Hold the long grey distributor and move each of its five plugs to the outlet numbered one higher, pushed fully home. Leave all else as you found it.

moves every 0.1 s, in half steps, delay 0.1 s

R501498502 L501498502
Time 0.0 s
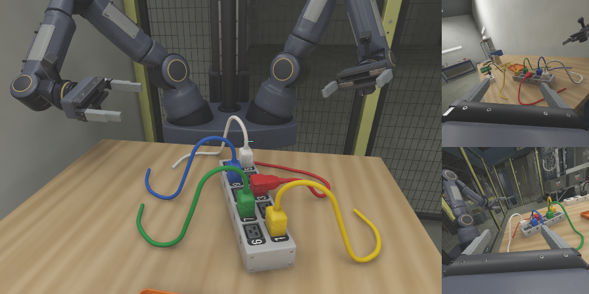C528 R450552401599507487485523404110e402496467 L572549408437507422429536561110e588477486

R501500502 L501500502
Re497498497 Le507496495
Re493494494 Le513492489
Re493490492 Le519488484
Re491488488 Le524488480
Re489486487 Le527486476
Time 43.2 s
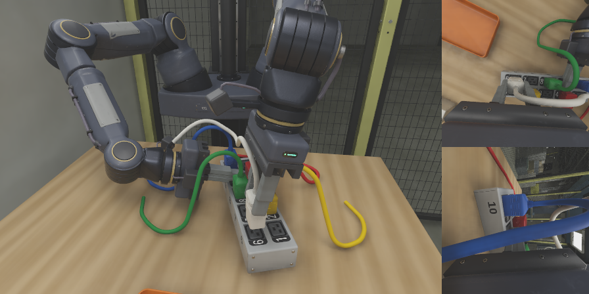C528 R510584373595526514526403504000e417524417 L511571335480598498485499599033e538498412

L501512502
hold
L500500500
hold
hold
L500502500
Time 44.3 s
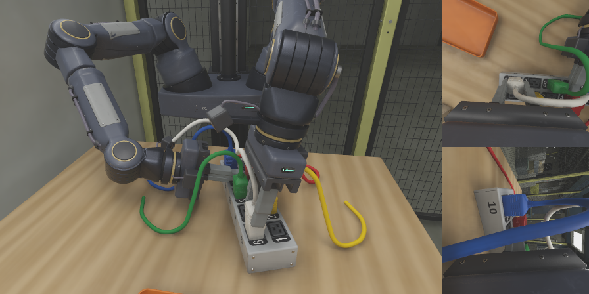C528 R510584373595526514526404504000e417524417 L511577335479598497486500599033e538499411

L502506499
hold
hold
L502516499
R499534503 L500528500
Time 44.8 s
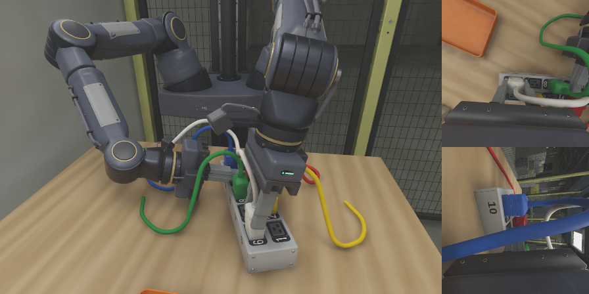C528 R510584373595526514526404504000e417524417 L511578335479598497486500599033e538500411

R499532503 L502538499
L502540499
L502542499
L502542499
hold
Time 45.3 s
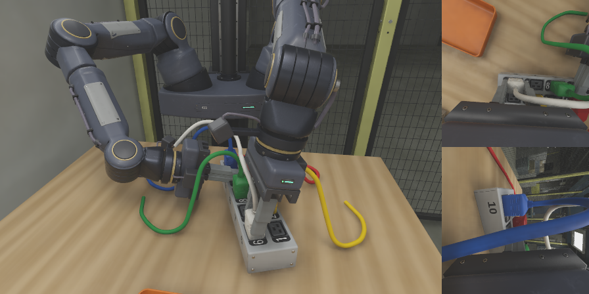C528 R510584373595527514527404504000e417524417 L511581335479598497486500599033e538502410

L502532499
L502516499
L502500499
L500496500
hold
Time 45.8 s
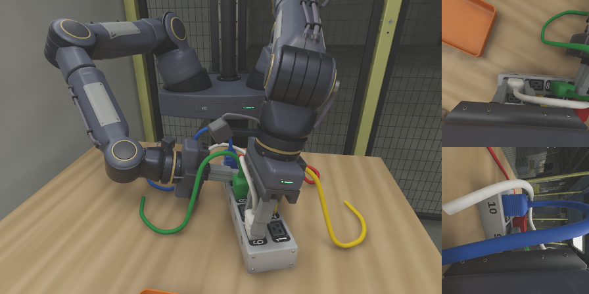C528 R510584373595527514526404504000e417524417 L511581335479598497486500599033e538502411

hold
L500496500500500500510
hold
hold
hold
L503500501
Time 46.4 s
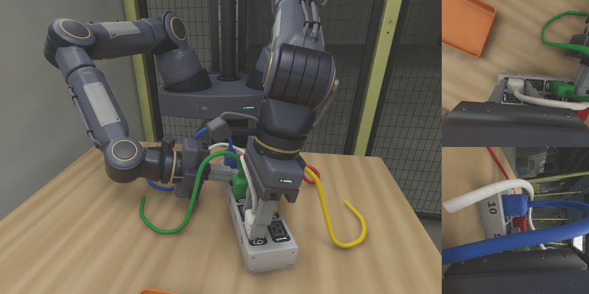C528 R510584373595527514526404504000e417524417 L511581335479598497486500599043e538501411

hold
R499520503 L504494500
R499502503 L507482502
R494484500 L510462503
R485468500 L513438506
R467456498 L516420507496500501500
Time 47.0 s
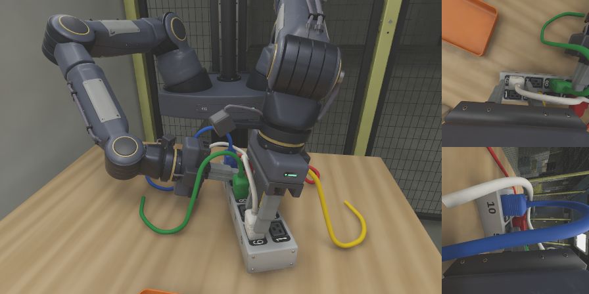C528 R509583373594530514530405504000e416521417 L512577335479598497486500599043e539499411

R447448495 L519410505488500503500
R432442492 L521406509481500505500
R426440492 L522406524475500508500
R426442492 L523420536473500508500
R426444492 L521436548475500508500
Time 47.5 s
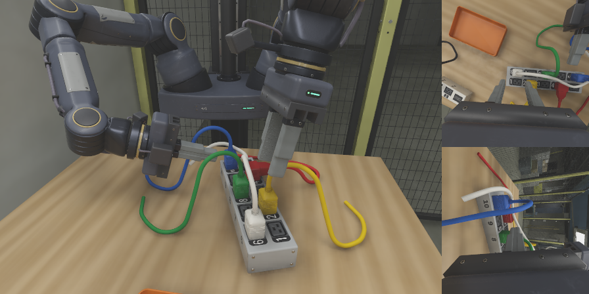C528 R494568370594531514531405505000e409510423 L517553337475596484485513598043e544477422

R428450492 L518454547481500505500
R437456492 L512474536486500503500
R450464492 L508488520
R466476496 L504496509498500501500
R482486498
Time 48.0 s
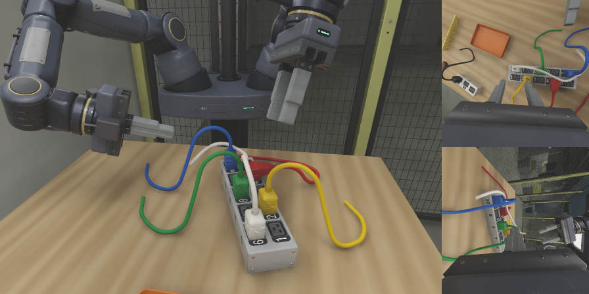C528 R477556368594531514531405505000e405503429 L520542347471590469484528595043e551460437

hold
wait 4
L501498504
hold
hold
L501500504
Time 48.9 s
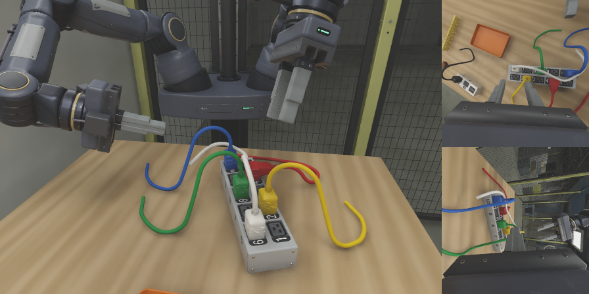C528 R474554367594531514530405505000e404503429 L521542347471590469484528595043e551460438

hold
R501500504500500500530
hold
hold
hold
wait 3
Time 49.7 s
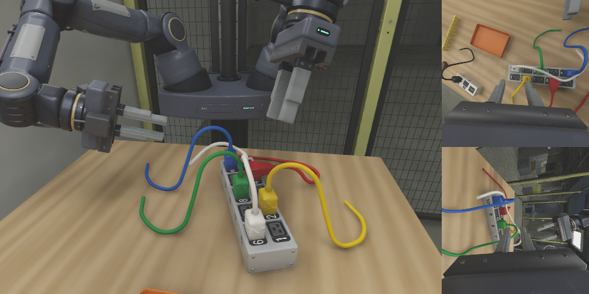C528 R474554368594531514530405505028e404503429 L520542347471590469484528595043e551460438

hold
hold
hold
hold
hold
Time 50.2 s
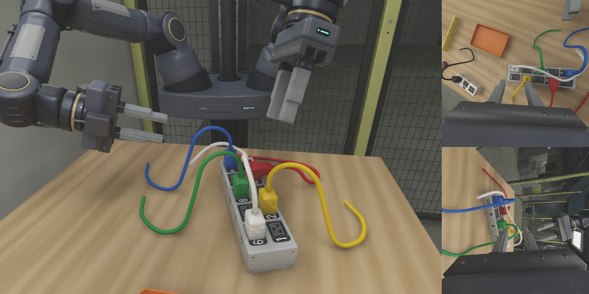C528 R474554368594531514530405505030e404503429 L520542347471590469484528595043e551460438

hold
hold
hold
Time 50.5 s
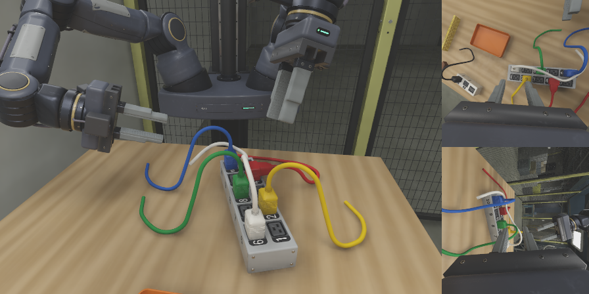C528 R474554368594531514530405505030e404503429 L520542347471590469484528595043e551460438

hold
hold
hold
hold
hold
hold
L501498502
done
